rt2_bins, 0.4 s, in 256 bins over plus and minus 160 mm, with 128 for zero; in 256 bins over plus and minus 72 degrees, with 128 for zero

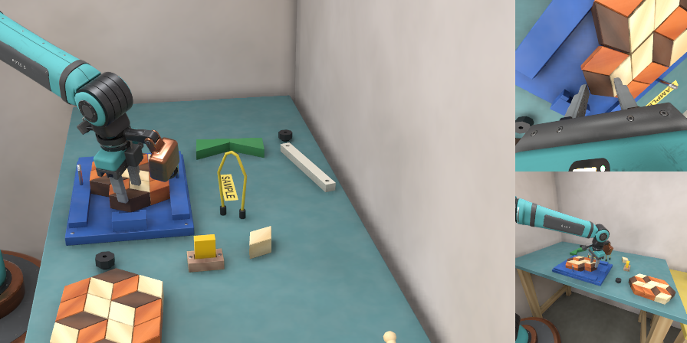R 407 -429 67, 18 17 -97, 69 68 25, 47. Base. Camera 111 -1746 757, 37 82 -44, 91 -41 0

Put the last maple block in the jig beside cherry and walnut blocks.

0 173 74 140 126 138 93 117 128 128 128
